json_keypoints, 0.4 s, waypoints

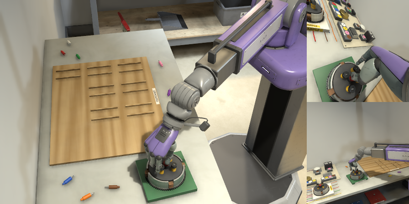R 663 289 953, -1 -2 -100, 93 37 -2, 11, tips 16 26 122, 15 69 123, 6 36 84, -9 31 77, -18 32 69. Base. Camera 997 916 1847, -32 -67 -67, -90 43 0
{"arm": {"points": [664.3, 291.3, 1073.0, 648.2, 283.4, 953.3, 677.4, 295.1, 952.8], "thumb": [15.7, 26.2, 122.0], "index": [15.2, 69.2, 123.0], "middle": [6.5, 36.1, 83.8], "ring": [-8.5, 30.7, 76.9], "little": [-18.3, 31.6, 69.1]}, "base": [0.0, 0.0, 0.000]}

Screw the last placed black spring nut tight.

{"arm": {"points": [665.3, 290.1, 1074.1, 661.1, 273.8, 954.3, 668.1, 304.5, 954.0], "thumb": [14.9, 25.4, 121.4], "index": [15.3, 69.6, 122.8], "middle": [6.5, 36.1, 86.8], "ring": [-8.6, 30.9, 77.6], "little": [-18.1, 32.3, 70.6]}}
